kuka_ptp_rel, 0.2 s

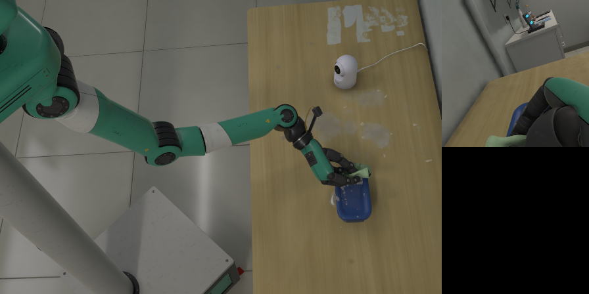R joints 26 18 62 -64 -64 155, 593 -461 817, 54 -62 -57, -75 -66 0, 0, tips 23 50 151, 26 72 154, 9 56 78. Camera -73 -866 2396, 26 42 -87, 71 -70 -13

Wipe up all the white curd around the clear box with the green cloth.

PTP_REL {A1 0.36, A2 -0.16, A3 0.25, A4 0.05, A5 0.28, A6 -0.25}
